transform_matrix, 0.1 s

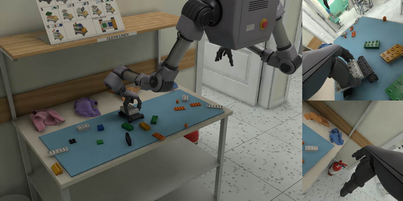R 331 -310 237, 0 0 -100, 100 0 0, 96, tips 15 -12 123, 26 105 124, 5 106 125, -16 106 122, -40 102 103. L 437 299 62, 0 0 -100, 2 100 0, 57, tips 15 -11 124, 24 -83 125, 5 -83 125, -12 -43 56, -27 -36 54. Base. Camera -948 1187 935, 72 -53 -44, -60 -80 -1
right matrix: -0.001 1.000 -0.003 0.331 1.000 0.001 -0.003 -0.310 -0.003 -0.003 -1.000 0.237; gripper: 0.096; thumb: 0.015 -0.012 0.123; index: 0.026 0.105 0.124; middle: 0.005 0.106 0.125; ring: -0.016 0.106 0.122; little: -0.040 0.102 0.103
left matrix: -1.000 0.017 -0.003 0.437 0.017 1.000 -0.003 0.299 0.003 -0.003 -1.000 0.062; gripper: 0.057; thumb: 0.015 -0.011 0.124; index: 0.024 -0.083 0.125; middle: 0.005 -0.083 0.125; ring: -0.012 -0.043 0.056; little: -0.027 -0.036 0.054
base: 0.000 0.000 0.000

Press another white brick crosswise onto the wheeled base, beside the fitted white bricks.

right matrix: -0.001 1.000 -0.004 0.330 1.000 0.001 -0.003 -0.310 -0.003 -0.004 -1.000 0.237
left matrix: -1.000 0.017 -0.022 0.430 0.017 1.000 -0.004 0.298 0.022 -0.004 -1.000 0.048; gripper: 0.042; thumb: 0.019 -0.049 0.115; index: 0.022 -0.063 0.123; middle: 0.005 -0.063 0.120; ring: -0.012 -0.042 0.056; little: -0.027 -0.037 0.054
